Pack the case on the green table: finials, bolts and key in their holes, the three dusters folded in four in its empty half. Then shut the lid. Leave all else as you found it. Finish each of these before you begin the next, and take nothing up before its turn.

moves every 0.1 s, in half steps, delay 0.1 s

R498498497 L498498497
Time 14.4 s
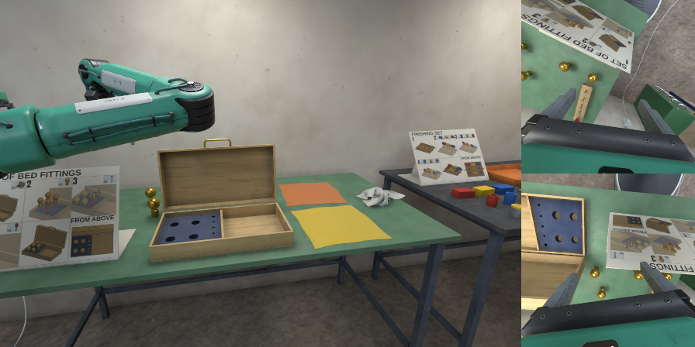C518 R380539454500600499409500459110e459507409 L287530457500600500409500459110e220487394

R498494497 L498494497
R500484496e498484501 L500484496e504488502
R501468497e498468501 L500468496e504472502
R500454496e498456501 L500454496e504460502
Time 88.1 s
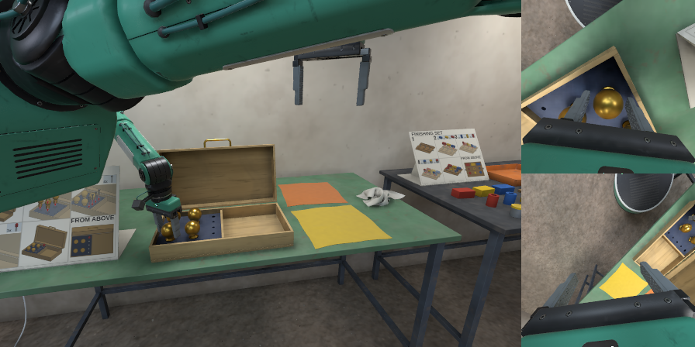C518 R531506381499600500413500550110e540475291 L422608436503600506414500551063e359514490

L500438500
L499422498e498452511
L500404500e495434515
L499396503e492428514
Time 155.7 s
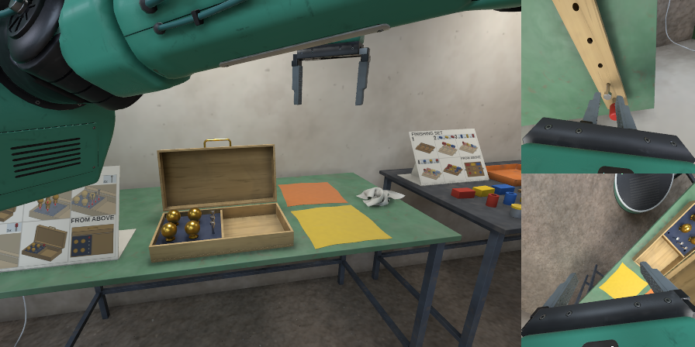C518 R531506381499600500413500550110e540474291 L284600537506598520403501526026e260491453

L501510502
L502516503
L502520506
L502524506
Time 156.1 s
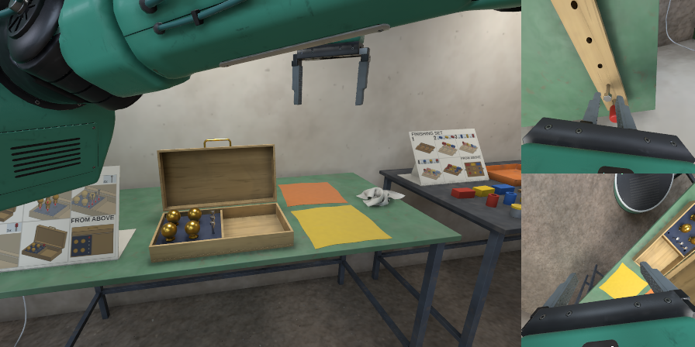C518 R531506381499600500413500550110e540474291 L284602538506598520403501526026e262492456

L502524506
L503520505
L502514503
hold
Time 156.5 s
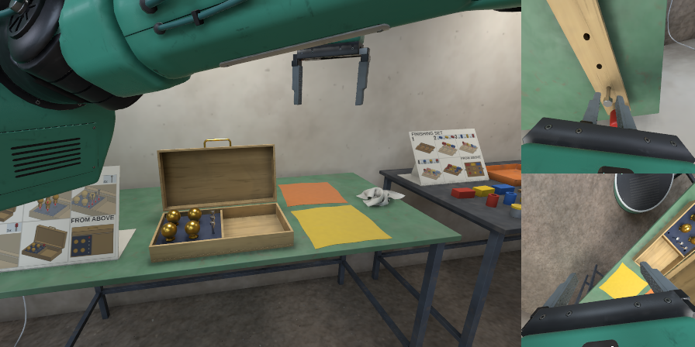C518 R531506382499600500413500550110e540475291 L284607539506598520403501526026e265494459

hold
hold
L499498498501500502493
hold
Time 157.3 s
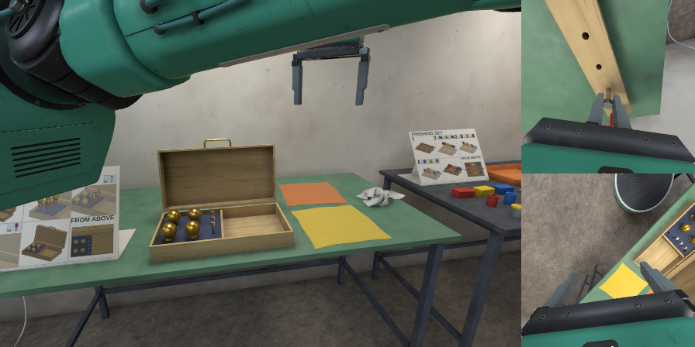C518 R531506381499600500413500550110e540475291 L284608539505598520403500526015e265495459

L499498498500500500494
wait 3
L501480497
L501462497
L499438498
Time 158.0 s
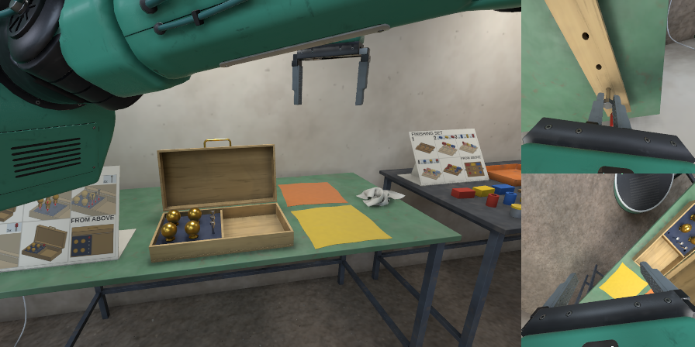C518 R531506382499600500413500550110e540475291 L284606539505598520403500526015e264493457

L500422496
L506408494
L514404489
L530406481
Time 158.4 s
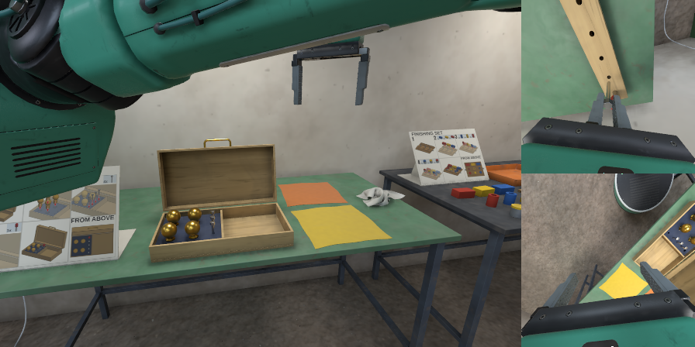C518 R531506381499600500413500550110e540475291 L285590539505598520403500526015e258489449

L547414473e479494466
L560424467e485500472
Re502500503 L566430463e488504477
L570432461
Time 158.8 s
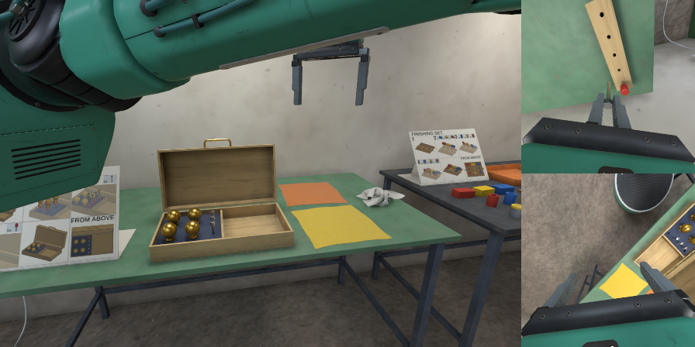C518 R531506381499600500413500550110e540475291 L295573533505598520403499526015e254489443

L570432461
L569436459499500498500
L571436460
L575442457
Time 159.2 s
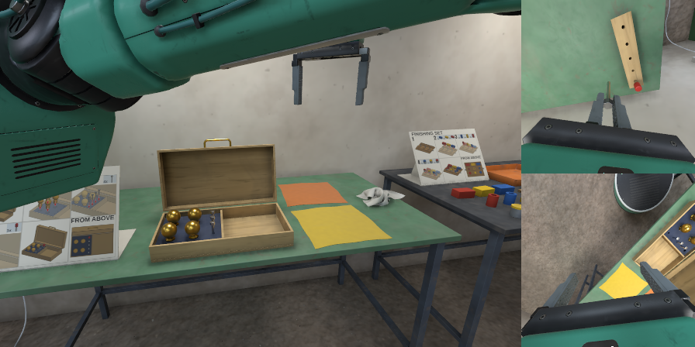C518 R531506381499600500413500550110e540475291 L310559525505598520403500526015e253489441

L578448455
L581458451
L583468448
L584478442
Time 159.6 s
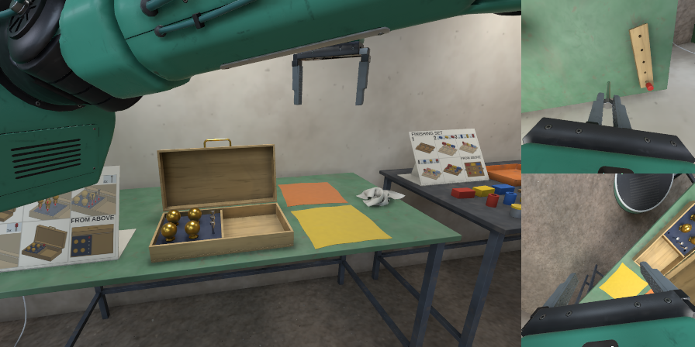C518 R531506381499600500413500550110e540475291 L326549516505598520403500526015e254488444

L584480442
L584482442500500500500
L585482444
L585482444
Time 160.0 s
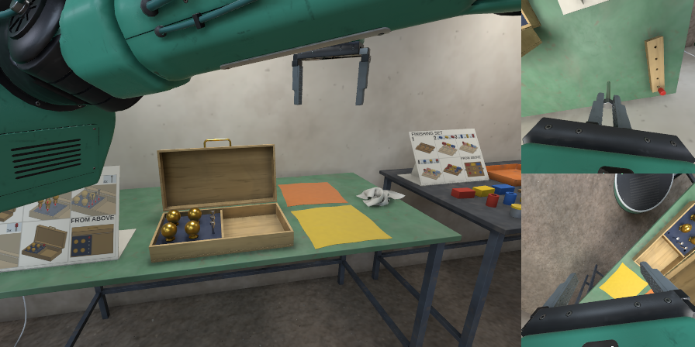C518 R531506381499600500413500550110e540475291 L343545504505598521403500526015e259488452

Re500498500 L585482444e542488556
L584482442e550484561
L584480442e557482564
L584482442
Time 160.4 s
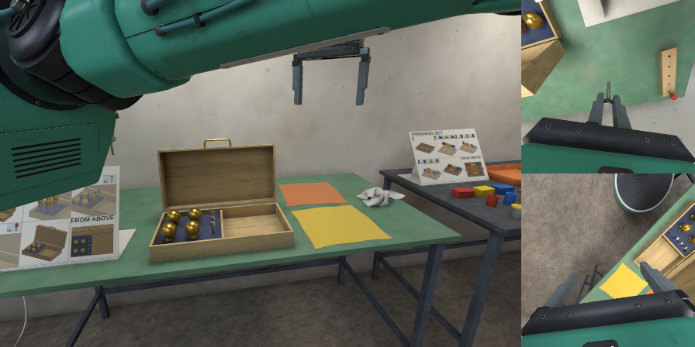C518 R531506381499600500413500550110e540475291 L361542493505598521403500526015e269485464

L584482442
L584482442
L583486440
L583492440
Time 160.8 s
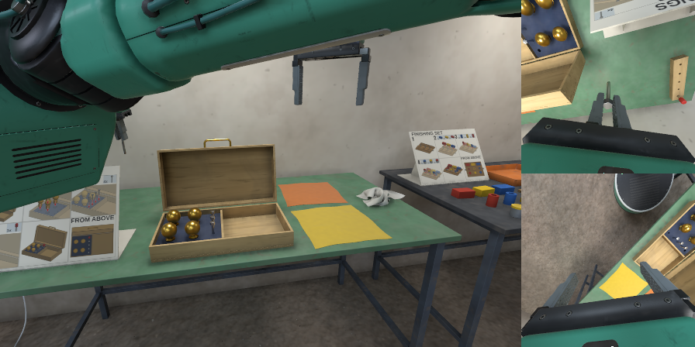C518 R531506381499600500413500550110e540475291 L379539481505598520403499526015e286482478

L582498439e606482559
L583506436
L580512435
L577516435
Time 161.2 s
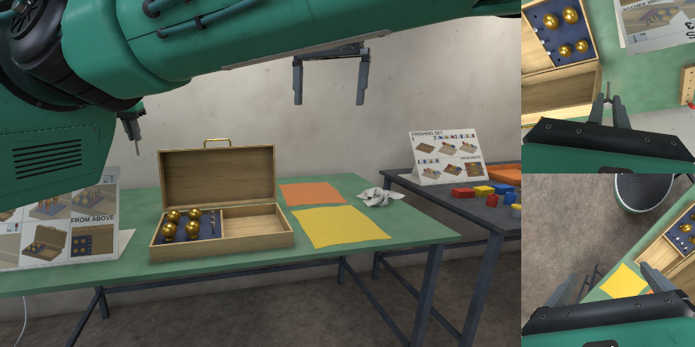C518 R531506381499600500413500550110e540475291 L396539469505598520403499526015e309480489

L577518435
L577518435e625502525
L577518435
L577516435
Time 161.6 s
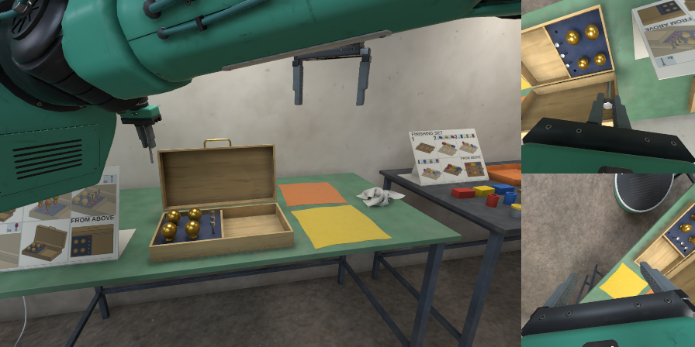C518 R531506381499600500413500550110e540475291 L412543456505598520403499526015e336480495

L577516435
L575516436
L574518437
L575522439e614514475
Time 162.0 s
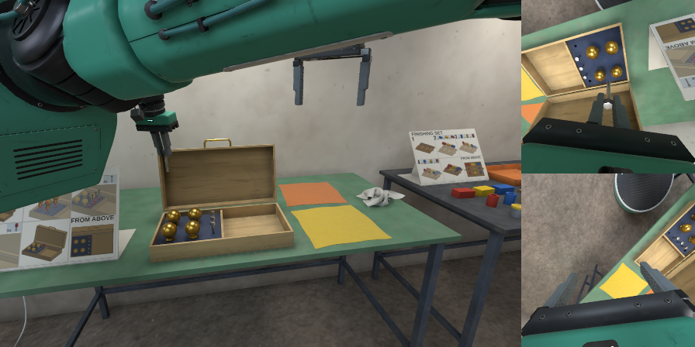C518 R531506381499600500413500550110e540475291 L429547442504598520403499526015e361484493

L575528443
L573542454
L568558469
L556576488
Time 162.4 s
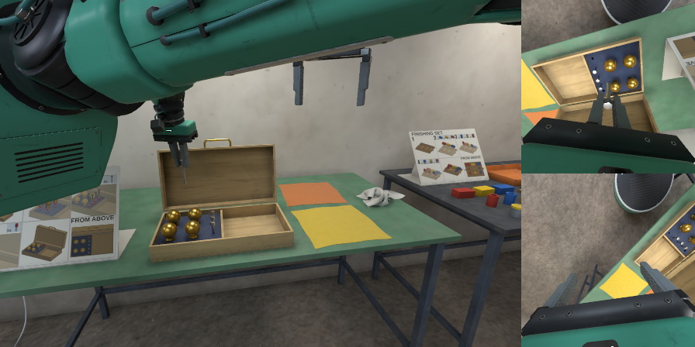C518 R531506381499600500413500550110e540476292 L445554432504598520403499526015e381489487

L549584502501500497500
L541590509e527548483
L537592510
L528594511
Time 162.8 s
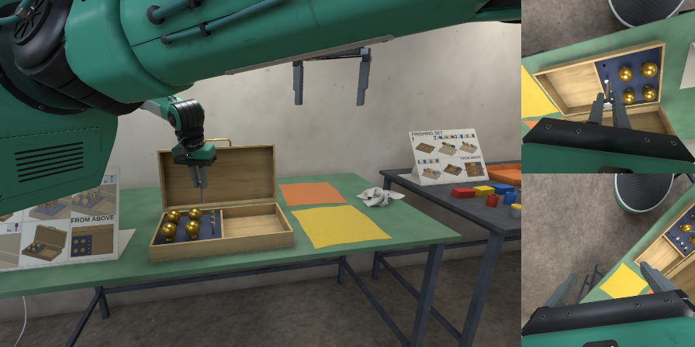C518 R531506381499600500413500550110e540475291 L455572432505598520403499526015e388500483

L516596511
L505590511e501550487
L496582509e500542488
L494566506e501534490
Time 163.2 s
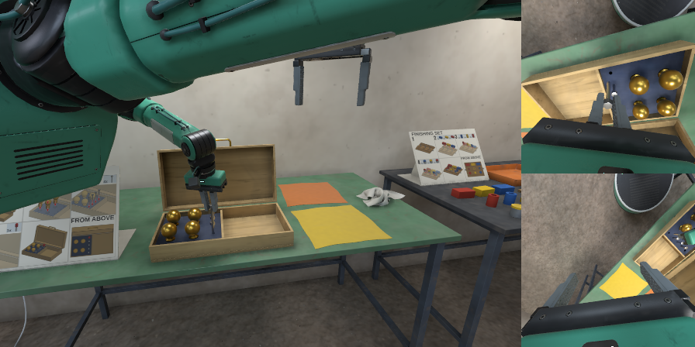C518 R531506381499600500413500550110e540475291 L459592434505598520403500526015e389511480

L494546502
L497522499
hold
L497500499
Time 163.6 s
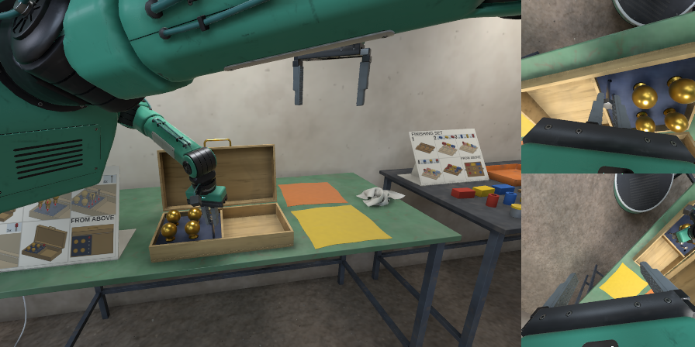C518 R531506381499600500413500550110e540475291 L459600434505598520403500526015e389514479

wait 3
L496498500
L494498502
hold
hold
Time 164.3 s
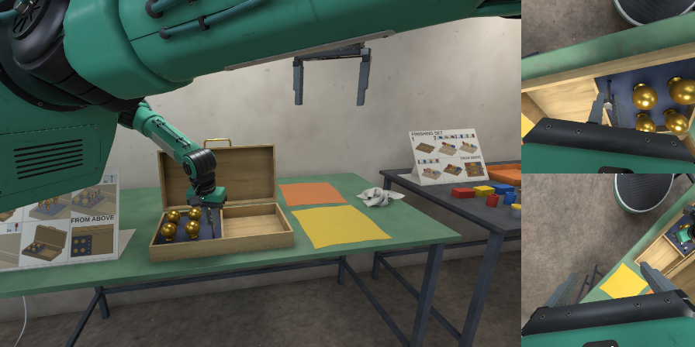C518 R531506381499600500413500550110e540475291 L458600434505598520403500526015e389514479

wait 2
L498498497
hold
L496500498
L496500498
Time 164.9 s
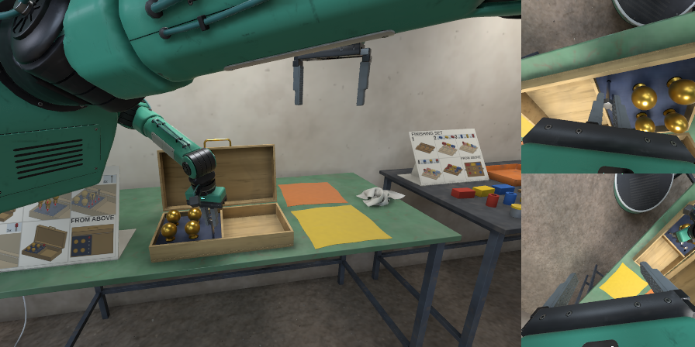C518 R531506381499600500413500550110e540475291 L458600434505598520403500526015e389514479

hold
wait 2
L497500499
L497502499
L497504499
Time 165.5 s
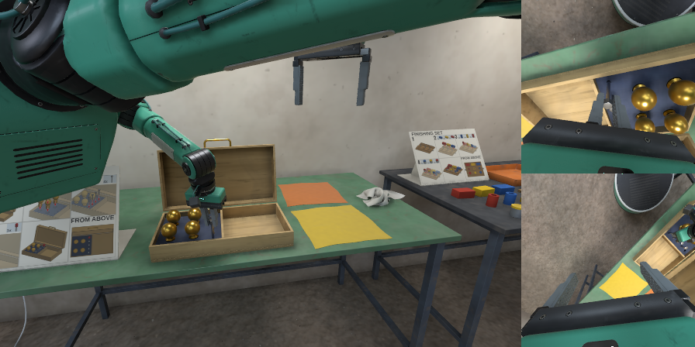C518 R531506381499600500413500550110e540475291 L458601434505598520403500526015e389515479

L497506499
L497506499
L497504499
hold
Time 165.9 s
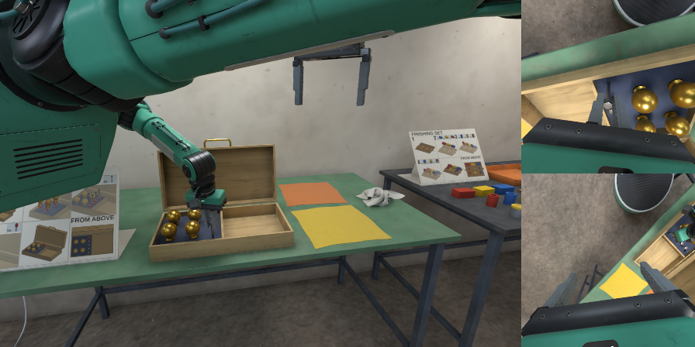C518 R531506381499600500413500550110e540475291 L458602434505598520403500526015e389516479

hold
hold
L497502499
L497506499
L497510499
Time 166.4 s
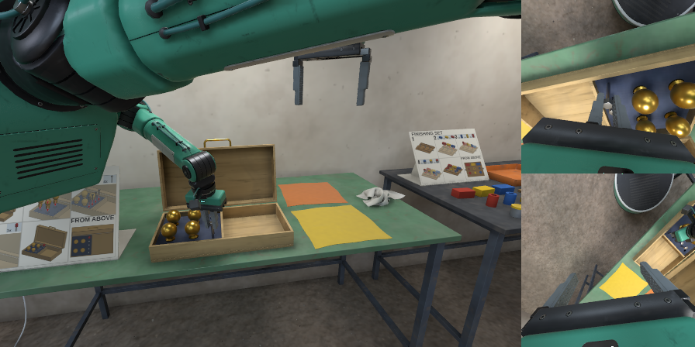C518 R531506381499600500413500550110e540475291 L458603434505598520403500526015e389516479

L499514498
L499516498
L497516499
L498512501
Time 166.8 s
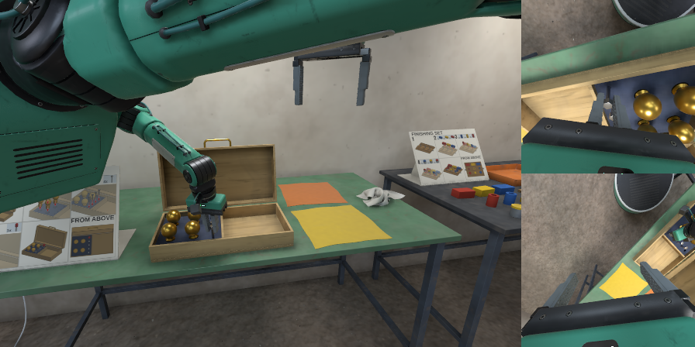C518 R531506381499600500413500550110e540475291 L458607434505598520403500526015e389519478

L498508501
L497504499
hold
hold
L497500499500500500511
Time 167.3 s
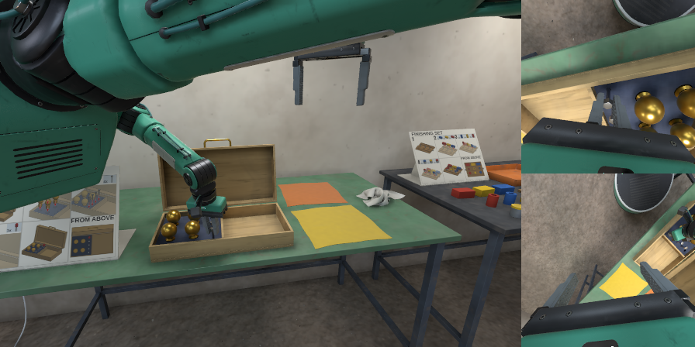C518 R531506381499600500413500550110e540475291 L458608434506598520403500526015e389519478

hold
hold
hold
hold
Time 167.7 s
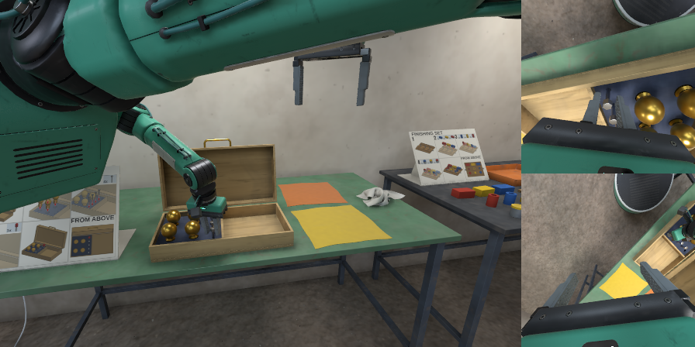C518 R531506381499600500413500550110e540475291 L458608434505598520403500526026e389519478

hold
L496480498
L498460497e504474507
L498436497e505460511
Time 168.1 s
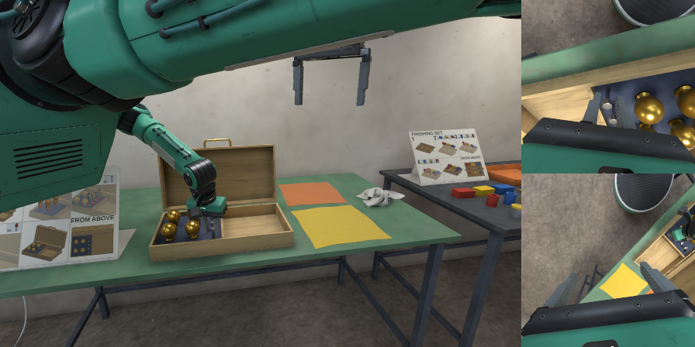C518 R531506381499600500413500550110e540475291 L458606434505598520403500526026e389517478

L498420497e503454512
L494406494e498448515
L489396493e496442517
L479394492e490442518
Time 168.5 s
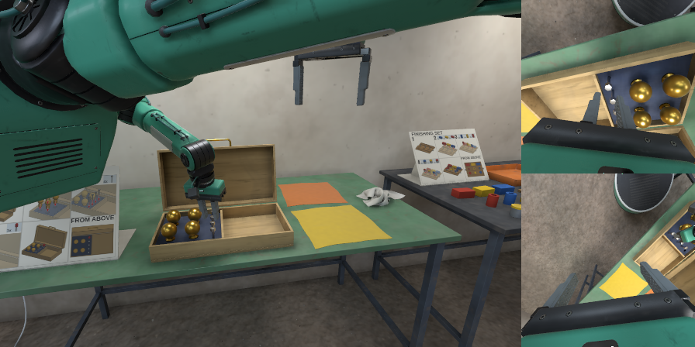C518 R531506381499600500413500550110e540475291 L458589433506598520403500526026e388506482

L469396491e482440521
L459398491
L454400491
L448404497
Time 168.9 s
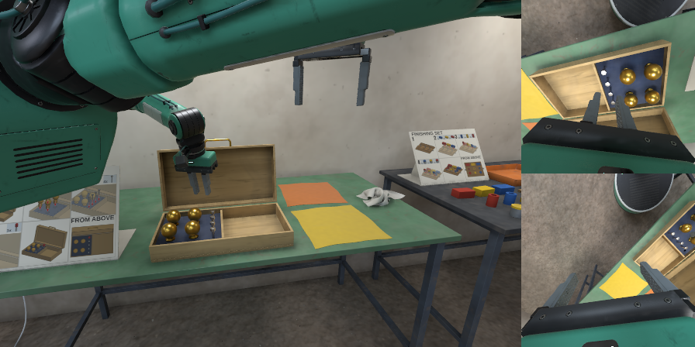C518 R531506381499600500413500550110e540475291 L451567432506598521403500526026e384494486

L440410507
Re501500502 L431428525e433452526
L421446543e410458531
Re500496504 L413464557
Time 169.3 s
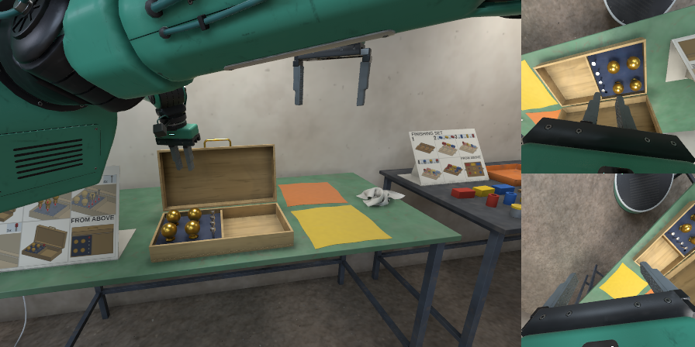C518 R531506381499600500413499550110e540475291 L439551435506598521403500526026e370485491

L413478564
L412486567e378490516
L415480568e369480510
L414482566
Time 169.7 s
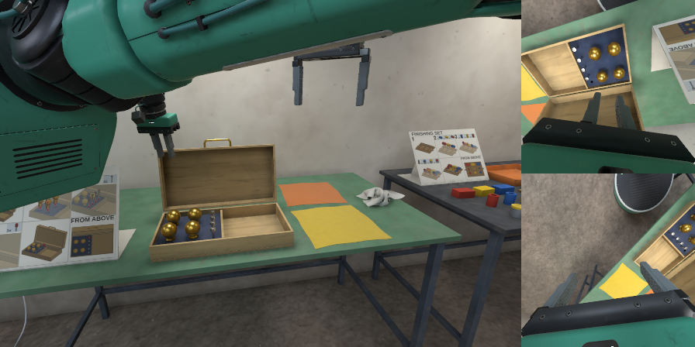C518 R531506381499600500413500550110e540475291 L422546448506598520403500526026e344481495

L413484564
L412480567
L411484568e370494471
L412484567
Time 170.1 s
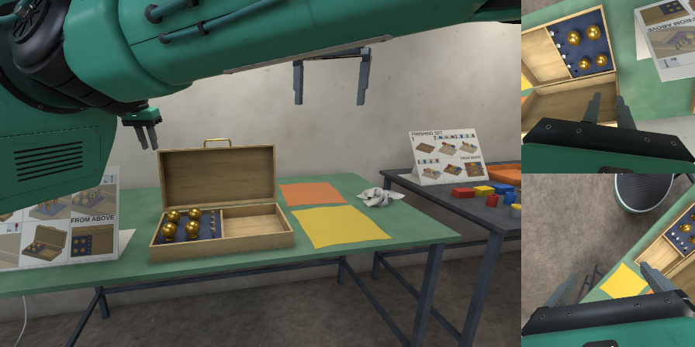C518 R531506381499600500413499550110e540476291 L404542462506598520403500526026e315481491

L414484566
L413488564
L411492566
L411502566
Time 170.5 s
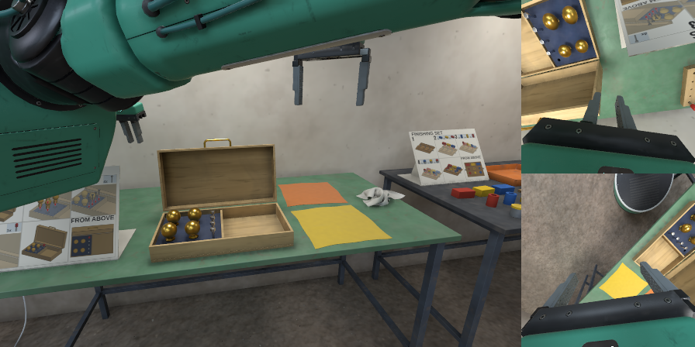C518 R531506381499600500413500550110e540475291 L387540476506598520403500526026e290482480

L410508564
L411512561
L411514561
L410516559499500503500
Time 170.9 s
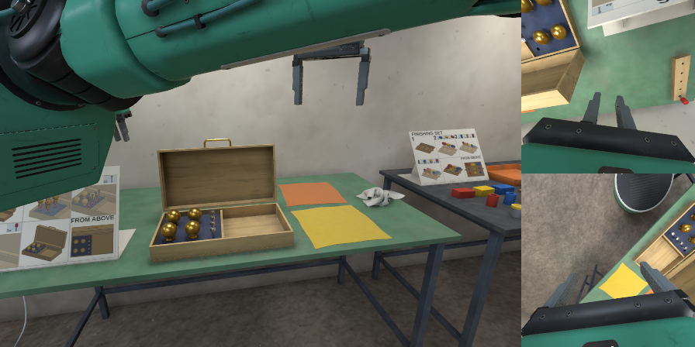C518 R531506381499600500413500550110e540475291 L369542489506598520403500526026e272486466

L410516559
L411516561
L411514561
L411514558
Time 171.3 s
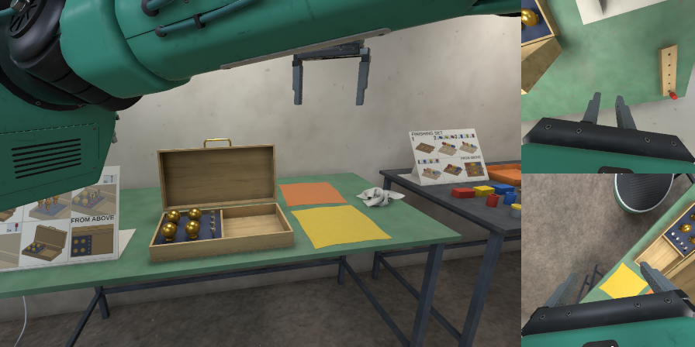C518 R531506381499600500413500550110e540475291 L351545502505598520403500526026e261487455

L411514558
L413514560
L413516560
L411518558
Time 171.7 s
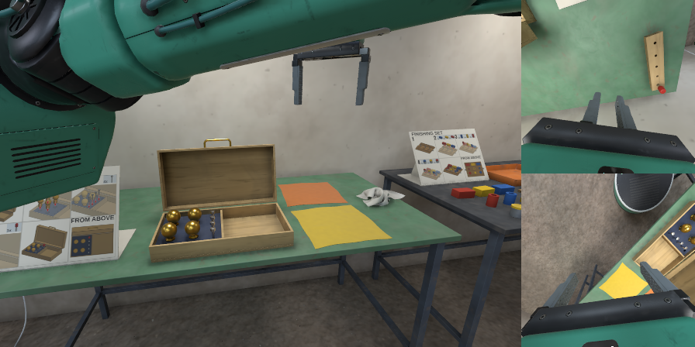C518 R531506381499600500413500550110e540475291 L333549515505598520403500526026e256488447

L411518558
L411524554
Re503498501 L413530550e495508492
L413538546
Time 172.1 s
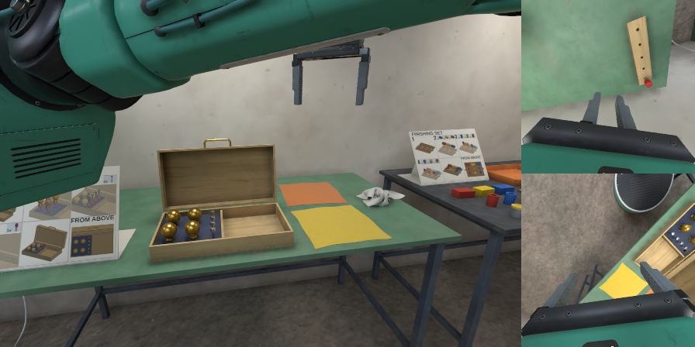C518 R531506381499600500413500550110e540475291 L314554527505598520403500526026e254488444

L415542545502500499500
L413550538
L415550537
L418552538
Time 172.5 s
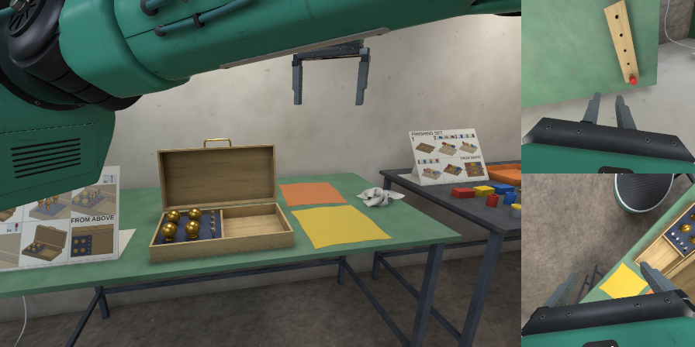C518 R531506381499600500413500550110e540475291 L297563537506598520403500526026e255489444

L420556539
L436568538
L455580533
L478584526
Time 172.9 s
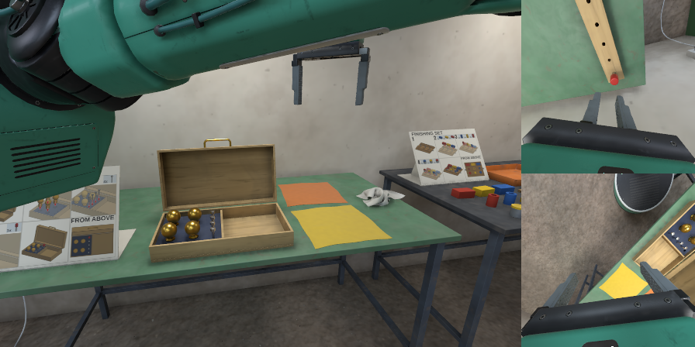C518 R531506381499600500413500550110e540475291 L282577545506598520403500526026e259489451

L496580519
L504564514
L504546507
L503522501
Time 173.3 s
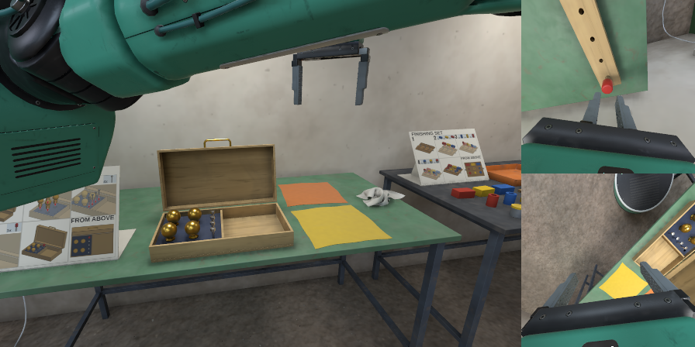C518 R531506382499600500413500550110e540475291 L280593549505598520403500526026e265493459

L502506499
hold
hold
hold
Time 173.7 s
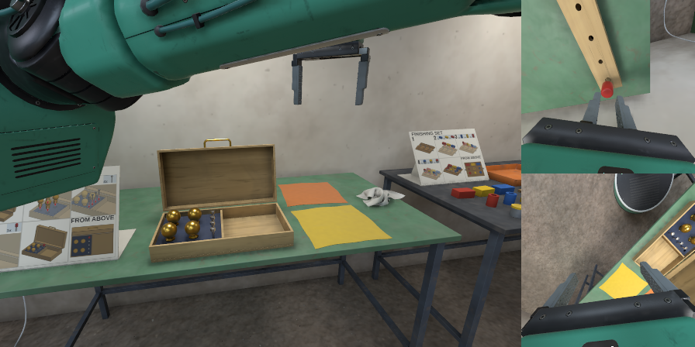C518 R531506381499600500413500550110e540475291 L280595550505598520403500526026e265493460

hold
L502496496
L504496495
hold
hold
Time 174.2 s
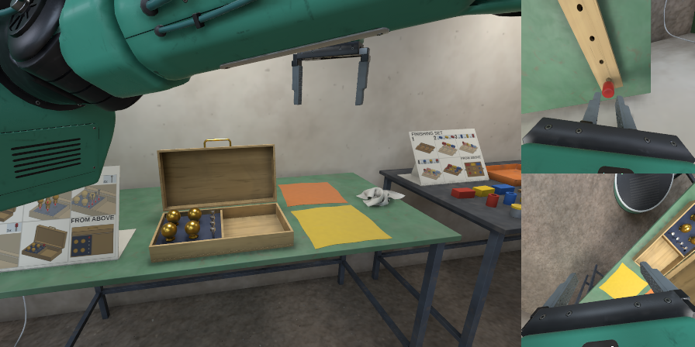C518 R531506381499600500413500550110e540475291 L281595549505598520403500526026e265493459

hold
L500502500500500500513
L500508500
L498514501
L498518501
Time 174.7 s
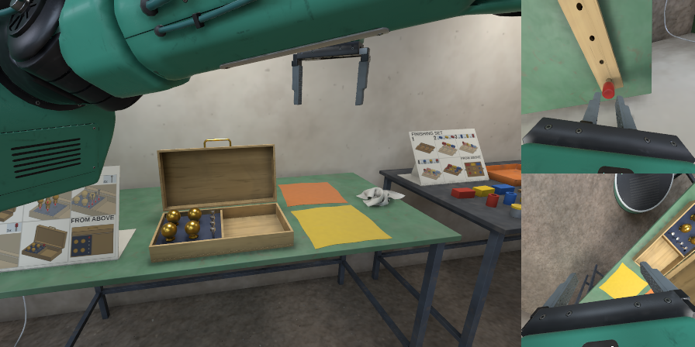C518 R531506381499600500413500550110e540475291 L281597550505598520403500526026e266493460

L499522503e516504518
L502526503
L502524503
L501526502
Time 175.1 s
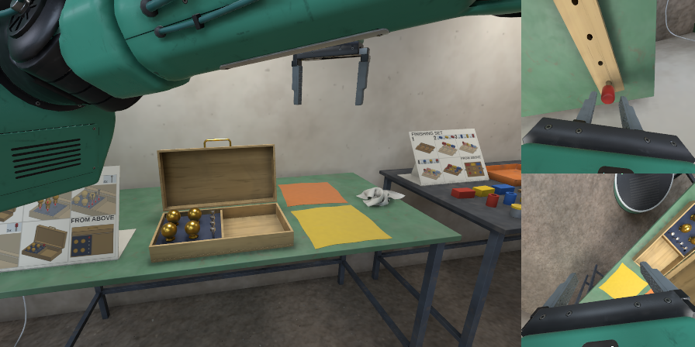C518 R531506382499600500413500550110e540475291 L281602551505598520403500526039e269495464

L502522503
L499520503
L501516502
L501510502
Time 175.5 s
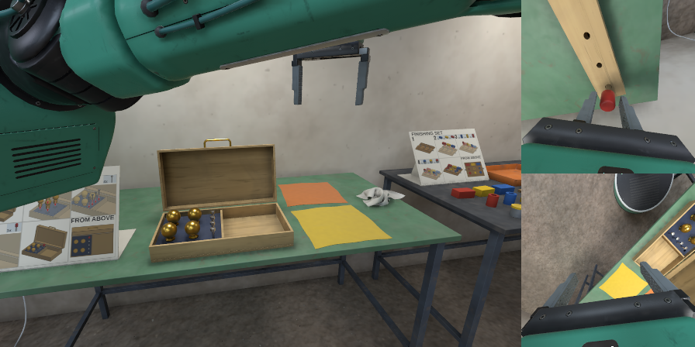C518 R531506382499600500413500550110e540475291 L281607552505598520403500526039e272497466

L502504499
hold
hold
hold
hold
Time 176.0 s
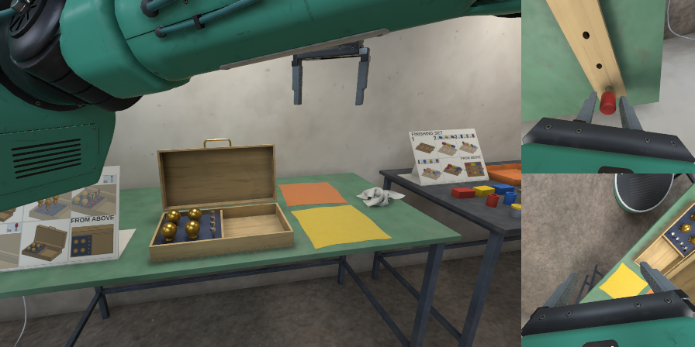C518 R531506381499600500413500550110e540475291 L281608552505598520403500526039e273498467

L499496498500500500493
hold
L501498497500500500493
L501498497502500499493
L501498497502500499493
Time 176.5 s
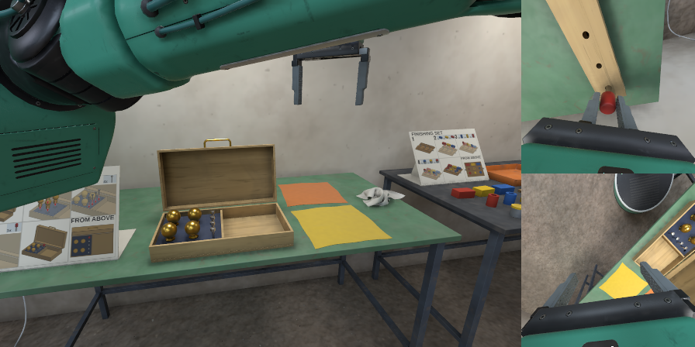C518 R531506381499600500413500550110e540475291 L281608552505598520403500526026e272498466

hold
L499498498500500500493
hold
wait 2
L501480497
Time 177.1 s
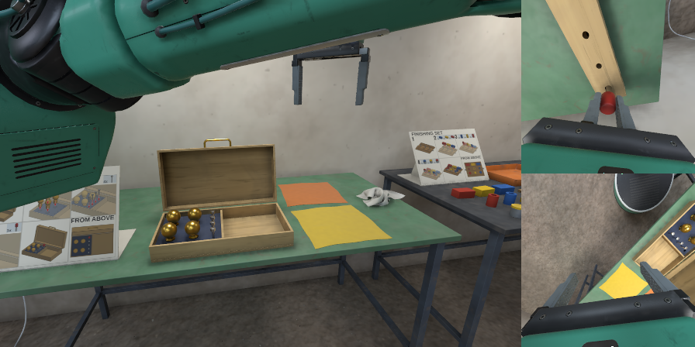C518 R531506381499600500413500550110e540475291 L281608552506598520403500526025e272498466

L501462497
L501438497
L501420497
L506404494
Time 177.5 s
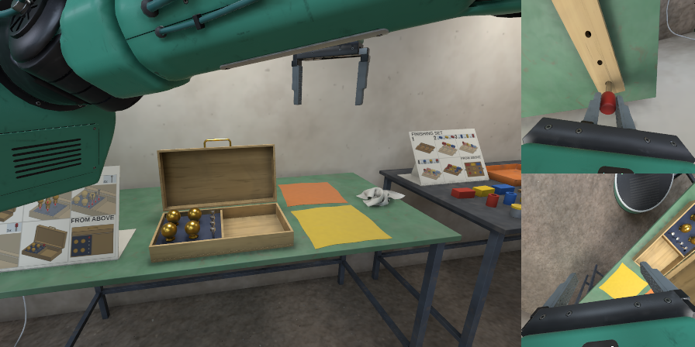C518 R531506382499600500413500550110e540475291 L281599552506598521403500526025e268494462

L515402486
L532406475
L549416465
L560426457
